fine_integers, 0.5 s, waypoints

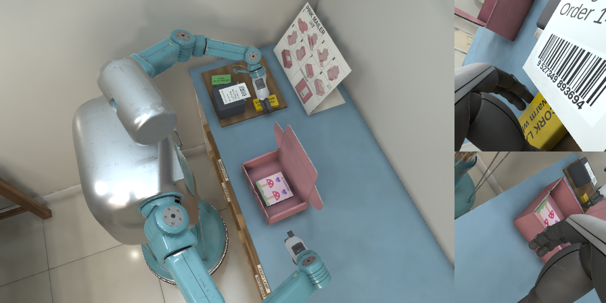R 387 -389 139, 22 -12 -97, -8 99 -14, 93, tips 15 -8 124, 21 101 125, 4 101 125. L 537 258 24, 26 -4 -97, 9 100 -2, 71, tips 15 -4 124, 21 -90 125, 4 -90 125. Base. Camera 143 -540 1354, 11 43 -90, 94 -33 -4
38696,-38851,13864,-1452,29174,-1911,9333,1503,-751,12428,2107,10082,12505,430,10082,12525,53735,25833,2407,1328,28782,-400,7124,1515,-374,12412,2086,-8984,12516,423,-9014,12512,0,0,0

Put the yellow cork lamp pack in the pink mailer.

38696,-38834,13852,-1449,29172,-1908,9300,1469,-792,12428,2099,10054,12510,432,10105,12523,53714,25847,2318,1318,28761,-373,4811,1518,-1818,12412,2085,-7624,12514,423,-7782,12513,3,1,0
